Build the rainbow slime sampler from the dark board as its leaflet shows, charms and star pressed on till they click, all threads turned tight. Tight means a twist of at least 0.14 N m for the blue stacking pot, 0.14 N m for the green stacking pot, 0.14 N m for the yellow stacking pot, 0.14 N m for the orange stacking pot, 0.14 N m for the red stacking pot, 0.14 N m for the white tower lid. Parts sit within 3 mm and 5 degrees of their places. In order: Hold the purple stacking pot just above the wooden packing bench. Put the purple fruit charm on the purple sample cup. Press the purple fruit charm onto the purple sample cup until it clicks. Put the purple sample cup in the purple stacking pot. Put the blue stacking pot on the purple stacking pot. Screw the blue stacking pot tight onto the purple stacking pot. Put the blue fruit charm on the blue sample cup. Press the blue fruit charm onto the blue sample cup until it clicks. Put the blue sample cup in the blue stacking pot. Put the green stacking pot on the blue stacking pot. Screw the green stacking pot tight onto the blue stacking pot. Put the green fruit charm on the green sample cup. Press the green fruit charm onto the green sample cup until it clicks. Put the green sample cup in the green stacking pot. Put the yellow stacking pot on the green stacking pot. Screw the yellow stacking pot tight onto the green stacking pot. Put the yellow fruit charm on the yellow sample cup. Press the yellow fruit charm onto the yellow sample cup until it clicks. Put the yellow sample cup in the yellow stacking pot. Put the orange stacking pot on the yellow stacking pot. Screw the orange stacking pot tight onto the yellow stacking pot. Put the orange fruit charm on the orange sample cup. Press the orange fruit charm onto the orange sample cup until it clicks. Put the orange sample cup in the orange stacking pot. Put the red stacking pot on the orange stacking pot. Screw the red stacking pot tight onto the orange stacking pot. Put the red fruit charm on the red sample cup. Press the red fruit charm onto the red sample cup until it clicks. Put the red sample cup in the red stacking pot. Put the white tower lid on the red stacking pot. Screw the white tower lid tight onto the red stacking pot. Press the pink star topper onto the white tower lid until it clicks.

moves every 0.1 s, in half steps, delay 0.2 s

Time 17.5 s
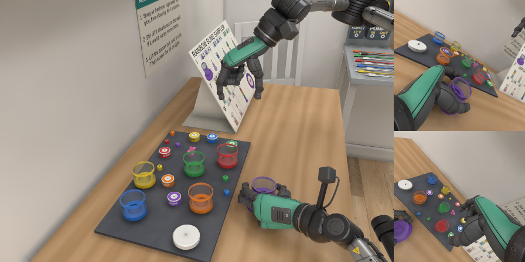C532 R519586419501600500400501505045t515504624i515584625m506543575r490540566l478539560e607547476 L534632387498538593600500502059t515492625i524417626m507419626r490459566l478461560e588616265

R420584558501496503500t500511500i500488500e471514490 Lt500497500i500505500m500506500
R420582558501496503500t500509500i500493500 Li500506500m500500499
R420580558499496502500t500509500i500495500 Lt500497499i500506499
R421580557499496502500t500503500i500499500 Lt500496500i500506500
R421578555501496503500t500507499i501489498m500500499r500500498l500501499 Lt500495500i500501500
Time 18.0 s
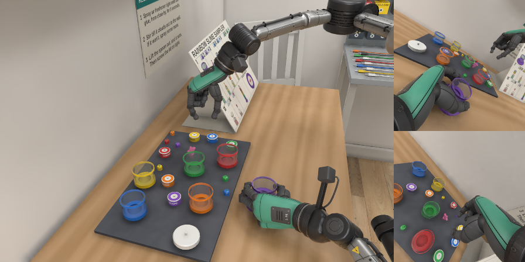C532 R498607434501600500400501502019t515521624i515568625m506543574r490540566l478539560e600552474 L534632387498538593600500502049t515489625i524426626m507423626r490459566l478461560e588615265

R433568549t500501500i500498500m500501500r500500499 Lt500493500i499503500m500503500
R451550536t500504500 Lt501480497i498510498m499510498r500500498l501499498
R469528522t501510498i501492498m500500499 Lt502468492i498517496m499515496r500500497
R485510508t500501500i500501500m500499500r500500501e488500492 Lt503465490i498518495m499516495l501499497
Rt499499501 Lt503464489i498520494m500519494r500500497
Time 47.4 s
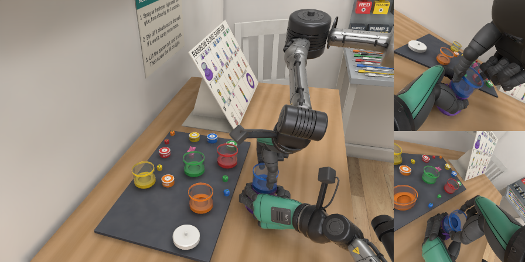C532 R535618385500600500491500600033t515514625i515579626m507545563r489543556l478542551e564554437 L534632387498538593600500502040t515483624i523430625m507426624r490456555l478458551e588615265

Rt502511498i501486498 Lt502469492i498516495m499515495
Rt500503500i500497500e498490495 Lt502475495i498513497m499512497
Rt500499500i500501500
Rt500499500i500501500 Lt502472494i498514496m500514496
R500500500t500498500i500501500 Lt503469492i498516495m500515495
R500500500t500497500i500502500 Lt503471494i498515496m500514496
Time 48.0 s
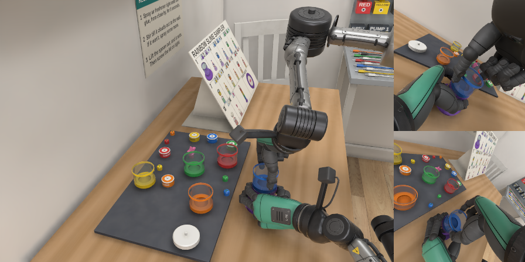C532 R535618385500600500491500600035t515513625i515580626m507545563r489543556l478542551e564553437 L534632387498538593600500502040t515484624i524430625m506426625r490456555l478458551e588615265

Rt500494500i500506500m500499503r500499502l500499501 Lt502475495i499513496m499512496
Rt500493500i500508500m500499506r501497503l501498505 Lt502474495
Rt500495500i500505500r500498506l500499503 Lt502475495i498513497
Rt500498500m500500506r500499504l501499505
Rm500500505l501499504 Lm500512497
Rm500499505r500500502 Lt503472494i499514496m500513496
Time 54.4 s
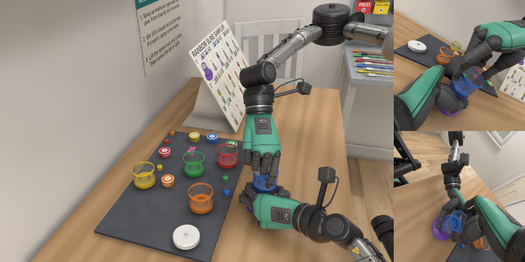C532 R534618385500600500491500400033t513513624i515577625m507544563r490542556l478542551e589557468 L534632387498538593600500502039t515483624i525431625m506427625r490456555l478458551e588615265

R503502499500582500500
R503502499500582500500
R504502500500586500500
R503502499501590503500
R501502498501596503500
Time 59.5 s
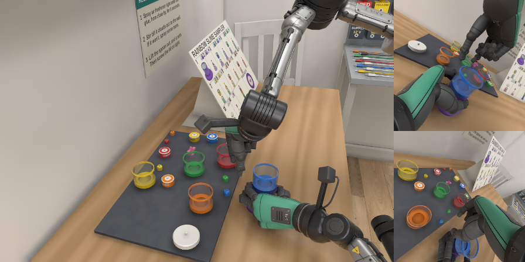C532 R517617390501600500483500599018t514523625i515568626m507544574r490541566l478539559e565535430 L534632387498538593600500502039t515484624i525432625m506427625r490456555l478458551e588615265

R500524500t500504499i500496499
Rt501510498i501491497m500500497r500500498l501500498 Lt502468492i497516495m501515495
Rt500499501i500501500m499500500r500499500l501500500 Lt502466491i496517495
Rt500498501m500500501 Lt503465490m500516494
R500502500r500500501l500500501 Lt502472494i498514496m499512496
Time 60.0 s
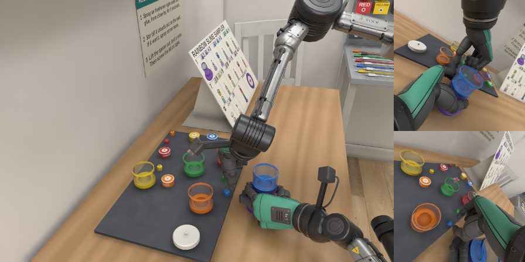C532 R514627391501600500481500598009t515529624i515562625m507544574r490541566l478539559e563540428 L534632387498538593600500502039t515484624i525432625m506427625r490456555l478458551e588616265

R497520501
R496538500 Lt502468492i498516495m499514495
R497544501 Lt503464490i498518494m499516494
R498536499
R500522500
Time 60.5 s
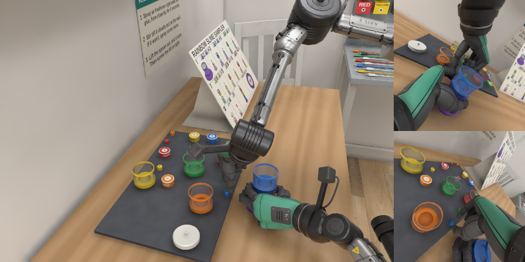C532 R514631392500600500482500598010t515529624i515564625m507544574r490540566l479539559e562543427 L534632387498538593600500502040t515484624i523431625m507427625r490456555l478458551e588616265

Lm499516495
hold
hold
R502500501t500505500i500496500
R502498501
Rt500506500i500495500
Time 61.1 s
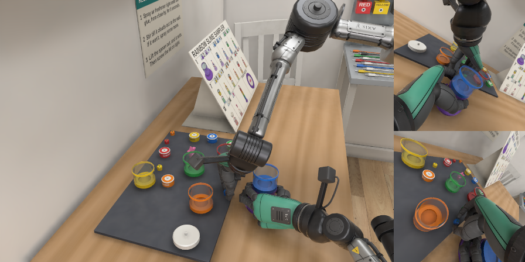C532 R513636391500600500482500598010t515529624i515564625m507544574r490540566l479539559e561546427 L534632387498538593600500502039t515484624i524431625m507427625r490456555l478458551e588616265

R500498500t500505500i501495500
Rt500502499i501497499
R500498500t500505498i501494498m500500497r500500498l500501498
Rr500500497l501500497
Rt500508498i500494498m500500497r500500497l501500497
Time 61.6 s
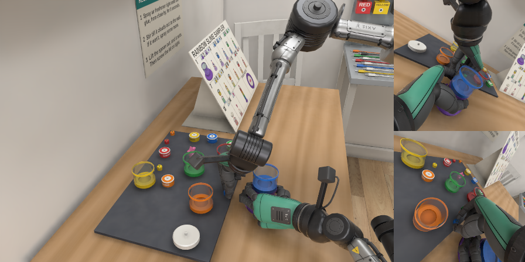C532 R513636391500600500482500598004t515533625i516560626m507544574r490540566l479539559e561546427 L534632387498538593600500502039t515484624i524431625m507427625r490456555l478458551e588616265

Rm500500497r500500497l501500498
Rt501507498m500500497r500500497l500501498
Rm500500497l500501498
hold
R500496500m500500498r500501499
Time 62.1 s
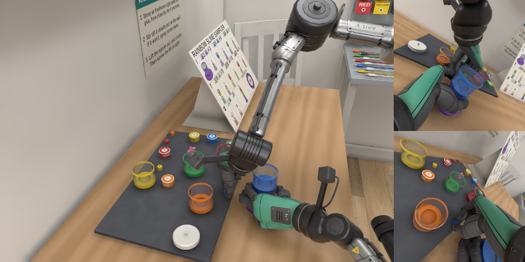C532 R513636391500600500481500598003t515534624i516559625m507544569r490540561l479540555e561546427 L534632387498538593600500502039t515484624i524431625m507427625r490456555l478458551e588616265

R500476500
R501450503499498502500
R499426515499492502500e521452526
R498418535500482500500e530446544
R494426566501466498500e548448571
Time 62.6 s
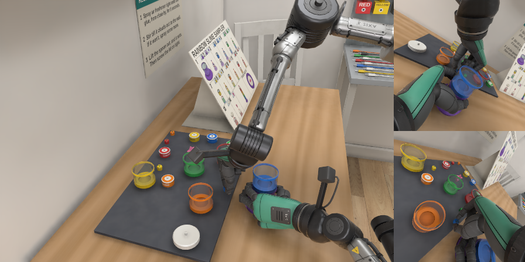C532 R513631392500600500481500598003t515534624i516559625m507544567r490541560l479540554e562543428 L534632387498538593600500502039t515484624i524431625m507427625r490456555l478458551e588616265

R493442590501452498500e563472603
R491452603500444500500e575498618
R489450604500444500500e588514620
R491452603500444500500e597526611
R491450603500444500500
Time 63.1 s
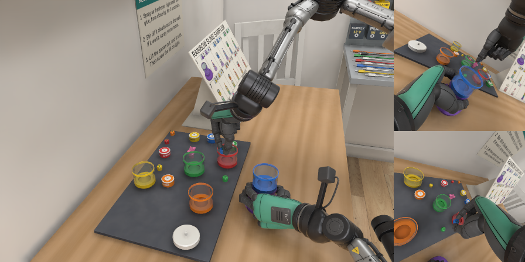C532 R512615407500600500455500589003t515534624i516559625m507544567r490541560l479540554e576534449 L534632387498538593600500502039t515484624i524431625m507427625r490456555l478458551e588615265

R490452605500444500500e602540582
R491454603500444500500
R490456600502446501500
R490462591502450501500
R494496566500462500500
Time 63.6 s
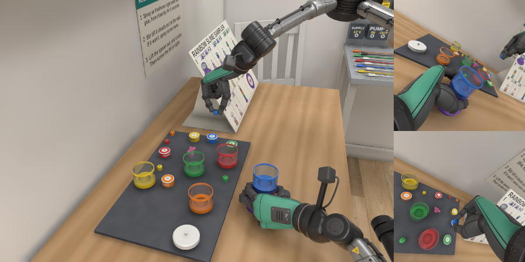C532 R509601437500600499414501551003t515534624i516559625m507544567r490541560l479540554e601542473 L534632387498538593600500502039t515484624i524431625m507427625r490456555l478458551e588615265

R496532540500478500500
R497566519500490500500
R499584506
R500592500
R501590498
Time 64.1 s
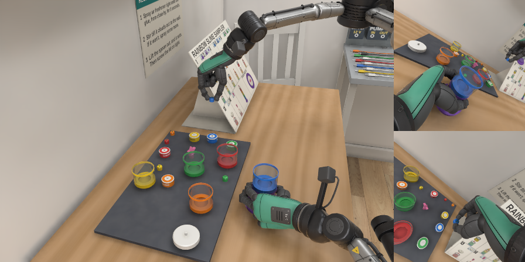C532 R507601452500600500403500525003t515534624i516559625m507544567r490541560l479540554e611549478 L534632387498538593600500502039t515484624i524431625m507427625r490456555l478458551e588615265

R501572498
R500552500
R500530500
R502516501
hold
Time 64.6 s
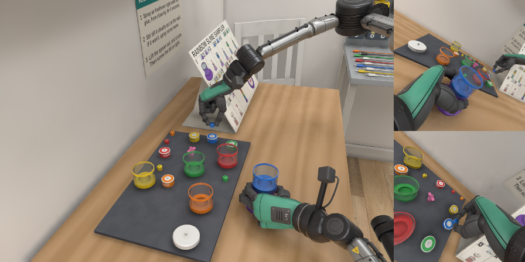C532 R507622453500600500403500525003t515534624i516559625m507544567r490541560l479540554e608554477 L534632387498538593600500502039t515484624i524431625m507427625r490456555l478458551e588615265

R500500500
hold
hold
R500508496502500501500
R502518492
R501520494
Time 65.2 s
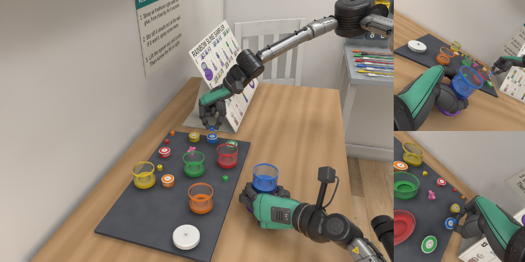C532 R507625453500600500403500525003t515534624i516559625m507544567r490541560l479540554e608554477 L534632387498538593600500502039t515484624i524431625m507427625r490456555l478458551e588615265

R501514498
R499508502
R498506504
R498506504 Lt502465490i497517495
R500506500
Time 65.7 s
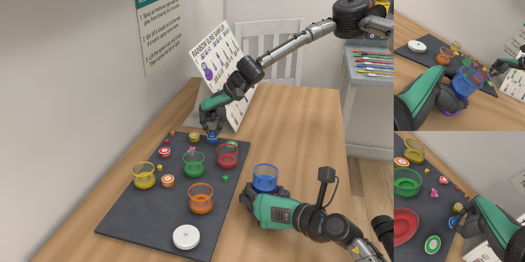C532 R507629452500600500403500525003t515534624i516559625m507544567r490541560l479540554e606555477 L534632387498538593600500502039t515484624i524431625m507427625r490456555l478458551e588615265

hold
hold
R500500500
hold
Rt501505499i501496499r500501499
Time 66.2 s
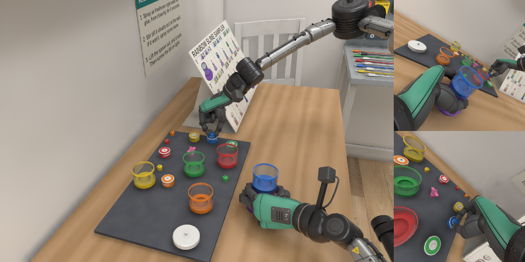C532 R506631452500600500403500525003t515534624i516559625m507544567r490541560l479540554e606555477 L534632387498538593600500502039t515483624i523431625m507427625r490456555l478458551e588615265

Rt500502500i500498500r500500499
Rt500499500i500501500r500499500
Rt500499500i500501500r500500501
Rt500498500i500502500
Rt500497500i500502500
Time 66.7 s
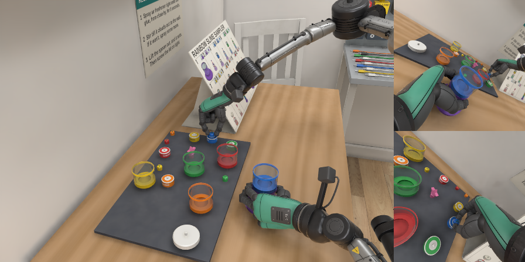C532 R506631452500600500403500525004t515533625i516560626m507544567r490541559l479540554e606555477 L534632387498538593600500502039t515483624i523431625m507427625r490456555l478458551e588616265

Ri499502500
Ri499502500m500500502r500500502l500500502
Ri500502500r500499503l500499503
Rr500499504l500498503
R500496500m499500502l501499503
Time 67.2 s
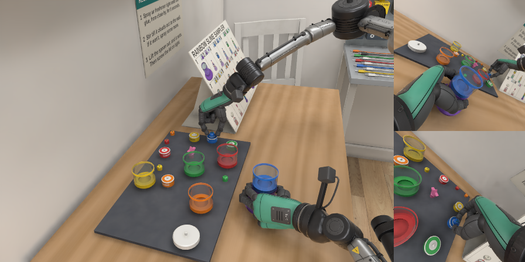C532 R506631452500600500403500525009t515529624i515563626m507544567r490541561l479540555e606555477 L534632387498538593600500502039t515483624i523431625m507427625r490456555l478458551e588616265

R500480500r500500502
R497466501m500500502r500500502
R485474504m500500502l500500501
R472490506m500500502
R478504505m500500502
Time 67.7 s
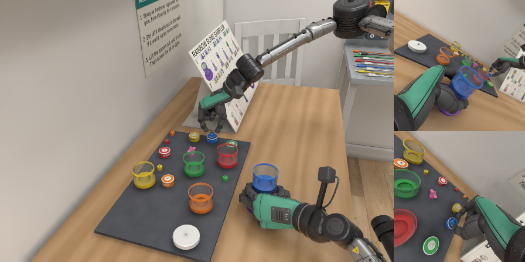C532 R506627452500600500403500525010t515529624i516565626m506544570r490540565l479539559e607555477 L534632387498538593600500502039t515483624i523431625m507427625r490456555l478458551e588616265

R490510502m500500502
R500516500m500500502
R501522498 Lt501465490i499517495m499516494
R502528501
R502538501
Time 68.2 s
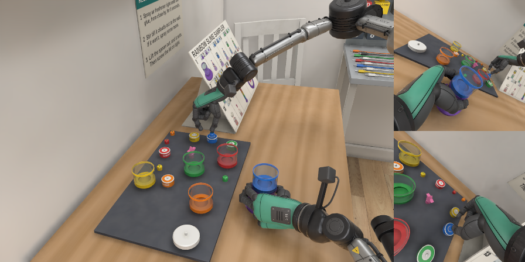C532 R502627453500600500403500525010t515529624i516565626m506544573r490540566l479539560e603554476 L534632387498538593600500502039t515483624i523431625m507427625r490456555l478458551e588616265

R503542504e493500496
R500534504e495500497
R501534507
Rt503501501
hold
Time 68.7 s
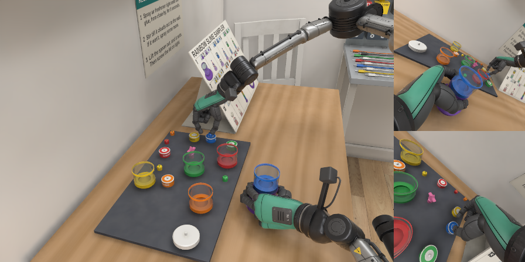C532 R502630452499600500403499524011t513528624i516565626m506544574r490540566l479539560e602554475 L534632387498537593600500502039t515483624i524431625m506427625r490456555l478458551e589615265

R501530507
R502510505t504501501
R502488505
R503480504
R509478500
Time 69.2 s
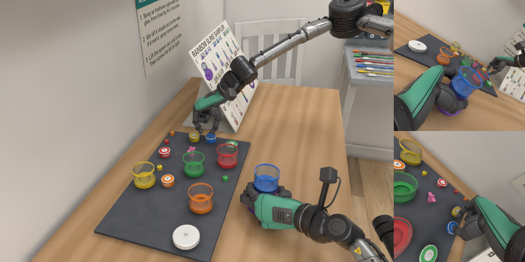C532 R502629452500600500403500525010t514529624i516565626m506544574r490540566l479539560e602554475 L534632387498537593600500502039t515483624i524431625m506427625r490456555l478458551e588615265

R521486495t499500500 L500500500502500501500
R526496493t498500500 L500500500
R518504495
R505510498
R500520500
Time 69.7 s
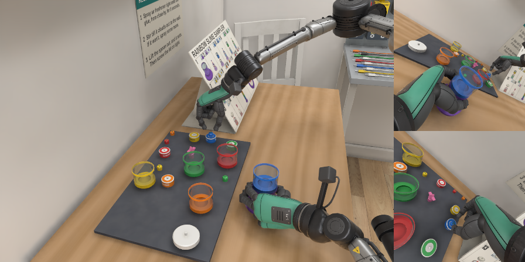C532 R506626452500600500403499525010t516529625i516565626m506544574r490540566l479539560e607554477 L534632387498538593600500502039t515484624i524432625m506427624r490456555l478458551e589615265

R500526500
R500518500
hold
hold
hold
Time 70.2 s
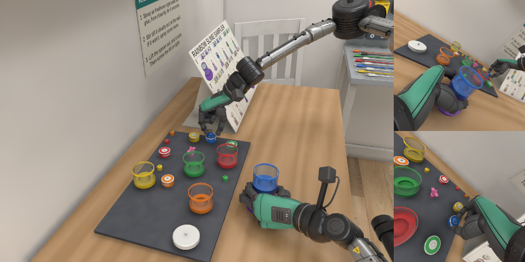C532 R507630452500600500403500525010t515529625i516565626m506544574r490540566l479539560e606555477 L534632387498538593600500502039t515484624i524432625m506427624r490456555l478458551e589615265

R496500503t500506500i500494500
R494502504
R495502502t500506500i500496500
R497500501t500504500i500501500
Rt500506498i501495498m500500499r500500499l500500499
Rt500507498i501492498m500500497r500500497l500500498
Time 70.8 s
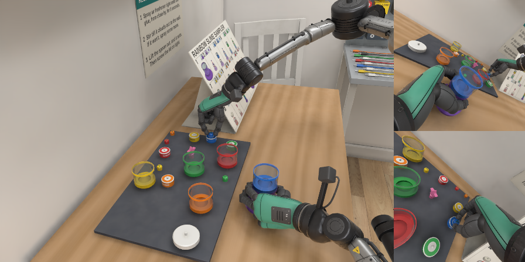C532 R506631452500600500403500525004t515533625i516560626m506544574r490540566l479539560e606555477 L534632387498538593600500502039t515484624i524432625m506427624r490456555l478458551e589615265

Ri501491498l501500497
Rm500500497r500500497
Rt501507498i501493498m500500497r500500497l501501497
Rm500500497
hold
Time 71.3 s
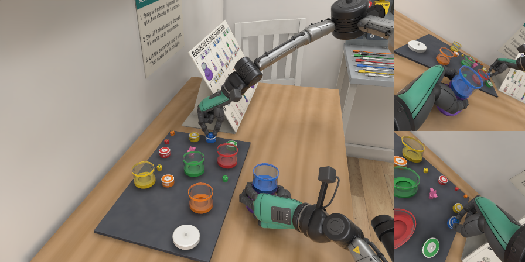C532 R505630452500600500403500525002t515534625i516559626m506544571r491540563l479539557e605555477 L534632387498538593600500502039t515484624i524432625m506427624r490456555l478458551e589615265

Rm500500497r499501498l500501499
hold
hold
R500478500
R500452500
R500422500
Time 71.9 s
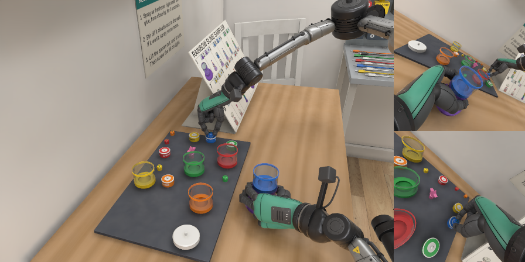C532 R506630452500600500403500525002t515535625i516559626m507544566r490541559l479541554e605555477 L534632387498538593600500502039t515484624i524432625m506427624r490456555l478458551e588615265

R503404499e515476505
R503398495
R504408487
R515438461499498497500 Lt503465490i497517495
R528470436499494497500
